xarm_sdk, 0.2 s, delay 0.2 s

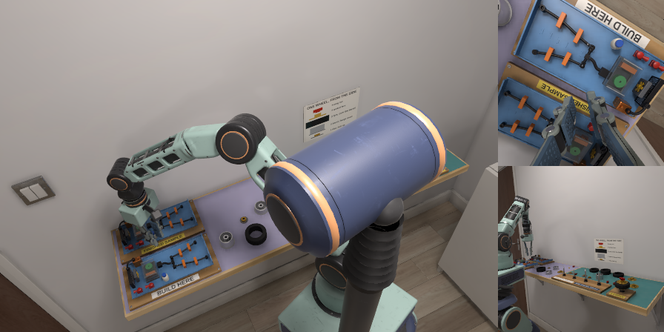R 551 242 105, 0 0 -100, -40 91 0, 20. Base. Camera -187 396 1005, 57 -43 -70, -68 -72 -11
arm.set_servo_cartesian([550.7, 242.0, 105.0, -179.8, 0.0, -156.2])
arm.set_gripper_position(124)
base.move(0.0, 0.0, 0.0)

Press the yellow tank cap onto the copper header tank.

arm.set_servo_cartesian([538.3, 129.6, 104.5, -179.6, -0.4, -164.0])
base.move(0.0, -0.2, 0.0)
